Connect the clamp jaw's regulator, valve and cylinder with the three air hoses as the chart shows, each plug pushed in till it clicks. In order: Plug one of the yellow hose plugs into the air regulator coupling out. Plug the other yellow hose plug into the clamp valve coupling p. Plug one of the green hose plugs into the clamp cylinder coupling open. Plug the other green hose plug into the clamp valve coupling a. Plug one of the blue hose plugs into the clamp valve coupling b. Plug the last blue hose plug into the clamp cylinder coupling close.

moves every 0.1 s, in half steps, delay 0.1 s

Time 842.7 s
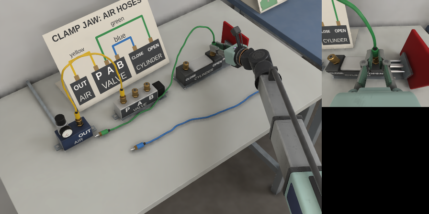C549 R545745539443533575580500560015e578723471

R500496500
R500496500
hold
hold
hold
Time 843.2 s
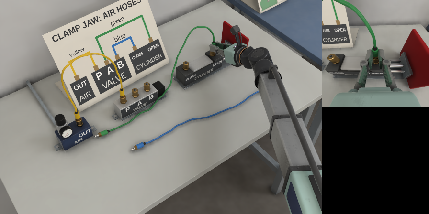C549 R545745539443535575579500561015e578722472

R500500500500500500500
hold
hold
hold
R500500500500500500511
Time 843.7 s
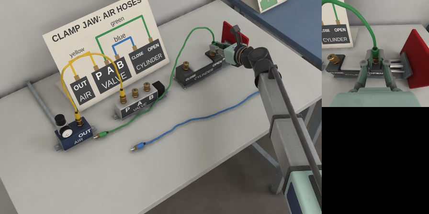C549 R545745539443535574579500561015e578722472

hold
hold
hold
hold
hold
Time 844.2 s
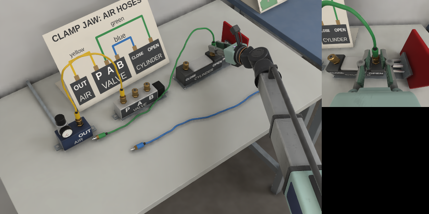C549 R545745539443535574579500561026e578722472

hold
hold
hold
hold
hold
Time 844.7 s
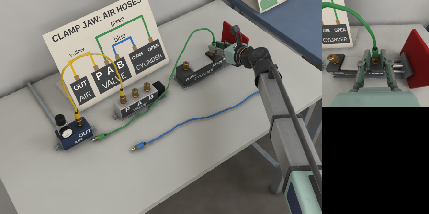C549 R545745539443535574579500561026e578722472

hold
R511490483499500499500
R524482468494500494506
R541470445487500490500
R546466430485498484500
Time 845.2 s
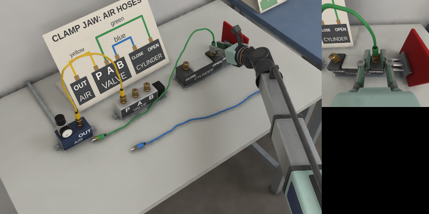C549 R546744537443536574579500561026e579720470

R519470417496486467500
R482478408512470449500
R451484405525456437500
R437488405530448434500
R433488403533444434500
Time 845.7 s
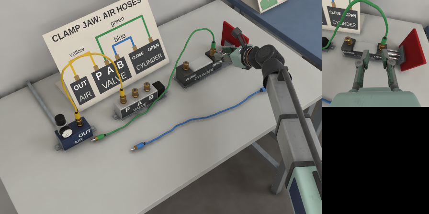C549 R548738521445549568569480570032e580709457

R432488405533442437500
R429490405534440438500
R429492407533440439500
R427494409534436441500
R427496412533436442500
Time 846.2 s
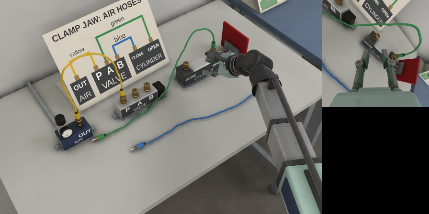C549 R534736501445560558520441579032e568702443

R426502416534432444500
R426504419533432445500
R423508422533430448500
R421510423533428451500
R420512427533426454500
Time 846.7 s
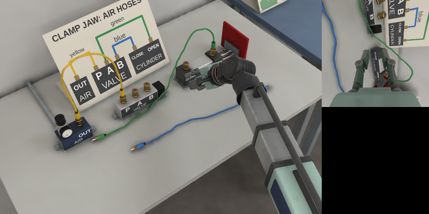C549 R519737484446569548460428558032e555698433

R419516431531426455500
R417520436533424456500
R416522437531424458500
R416526440531422461500
R414526441531420463500
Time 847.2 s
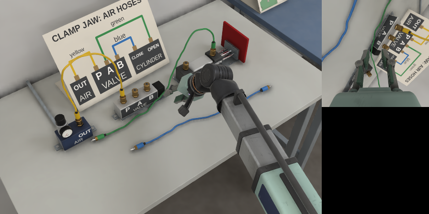C549 R502740471447576537421440510032e541697426

R414528441530418465500
R414528441530418468500
R414528441530416471500
R413526443529416472500
R413528443530414473500
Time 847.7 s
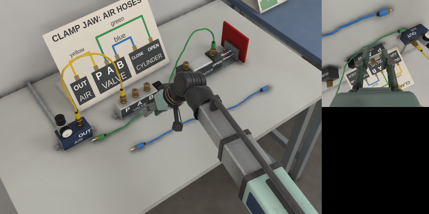C549 R485745459449583524420465452032e525699422

R414528444530414476500
R416528443527414479500
R414528444527412482500
R414528444526412483500
R414528453526412486500
